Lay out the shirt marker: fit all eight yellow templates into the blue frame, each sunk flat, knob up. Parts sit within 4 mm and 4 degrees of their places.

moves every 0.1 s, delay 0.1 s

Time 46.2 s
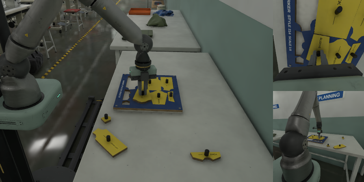C529 R506628467500600499598500519012e436513461

R500505500
R500503500
hold
hold
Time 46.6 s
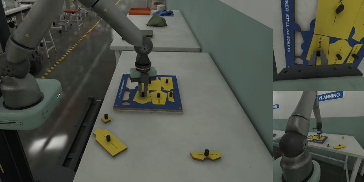C529 R506630467500600500598500519012e437513461

R500501500500501500526
hold
hold
hold
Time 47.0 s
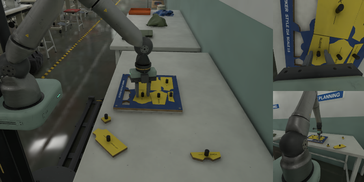C529 R506630467500600500598500518038e437513461

R500497500
R500493500
R500489500
R499485498
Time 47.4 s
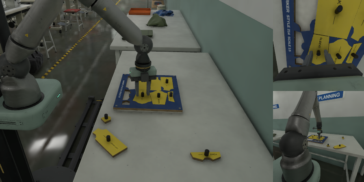C529 R506628467500600500598500518038e436512461

R493484493
R485486485
R476492475
R468497467
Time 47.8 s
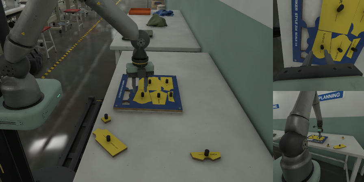C529 R500622461500600500598500518038e429507458

R464499462
R462500461
R462501460
R462502460
